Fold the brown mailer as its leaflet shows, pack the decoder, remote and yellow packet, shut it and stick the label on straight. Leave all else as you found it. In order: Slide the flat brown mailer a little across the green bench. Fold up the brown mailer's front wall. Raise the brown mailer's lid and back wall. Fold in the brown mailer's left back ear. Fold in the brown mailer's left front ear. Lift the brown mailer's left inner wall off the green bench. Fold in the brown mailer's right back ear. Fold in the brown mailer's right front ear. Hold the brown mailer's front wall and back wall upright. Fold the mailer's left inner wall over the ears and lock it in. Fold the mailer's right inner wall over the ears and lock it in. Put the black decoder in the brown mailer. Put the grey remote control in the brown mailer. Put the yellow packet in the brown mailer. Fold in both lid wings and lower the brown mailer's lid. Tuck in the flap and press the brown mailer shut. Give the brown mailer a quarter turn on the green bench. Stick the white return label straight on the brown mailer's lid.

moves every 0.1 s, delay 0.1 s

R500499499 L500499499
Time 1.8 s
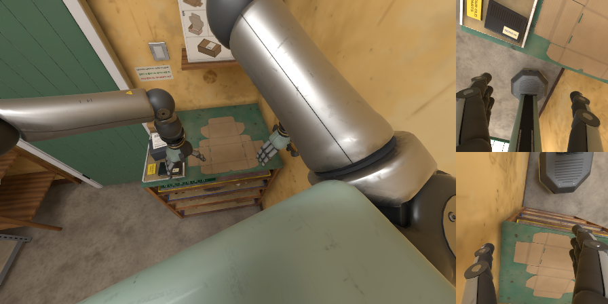C556 R552644344499600499409499459126t500425645i523574647m500574647r477574647e504518323 L456641329500600499591500540126t500576645i523426647m500426647r477426647e402543287 E476555

B501503498
B505509493
B511518485
B517527477
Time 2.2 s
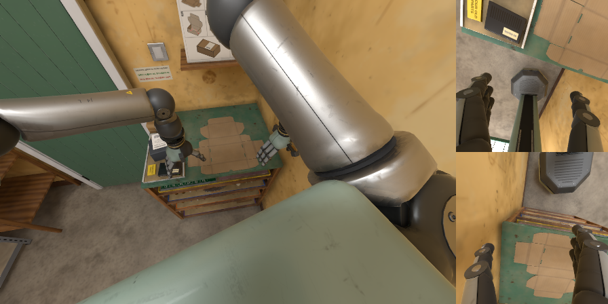C556 R551644344499600499409499460126t500425645i523574647m500574647r477574647e502518324 L455641329500600499592500540126t500576645i523426647m500426647r477426647e401543286 E476555

L495501499 B522536471
B526542466
B530548460
B533552456
